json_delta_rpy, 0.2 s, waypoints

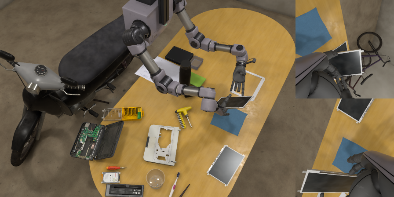R 630 -123 279, 21 96 -16, 12 -19 -97, 96, tips 15 -12 123, 28 125 114, 5 105 127, -16 107 121, -40 102 103. L 633 34 311, 18 -89 42, -28 36 89, 96, tips 15 12 123, 30 -144 96, 5 -99 125, -15 -98 122, -44 -122 86. Base. Camera 846 -1168 1695, -37 47 -80, 83 55 -6

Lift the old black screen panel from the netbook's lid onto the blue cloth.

{"right": {"position": {"x": 1.3, "y": 6.3, "z": -19.5}, "rotation": {"roll": 1.7, "pitch": -0.5, "yaw": 0.2}, "thumb": {"thumb_x": 0.0, "thumb_y": 0.1, "thumb_z": 0.2}, "index": {"index_x": -0.1, "index_y": 0.1, "index_z": 0.0}, "middle": {"middle_x": 0.0, "middle_y": -7.3, "middle_z": 2.4}, "ring": {"ring_x": -0.4, "ring_y": 0.3, "ring_z": 0.2}}, "left": {"position": {"x": -2.1, "y": -6.8, "z": -17.4}, "rotation": {"roll": -2.6, "pitch": 0.6, "yaw": -1.2}, "thumb": {"thumb_x": 0.0, "thumb_y": -0.2, "thumb_z": 0.2}, "index": {"index_x": -1.0, "index_y": 7.0, "index_z": 7.0}, "middle": {"middle_x": 0.0, "middle_y": 0.5, "middle_z": 0.0}, "ring": {"ring_x": 0.5, "ring_y": 0.1, "ring_z": 0.0}, "little": {"little_x": -0.4, "little_y": 0.2, "little_z": 0.3}}, "base": {"forward": -0.2, "left": 0.0, "turn_left": 0.0}}
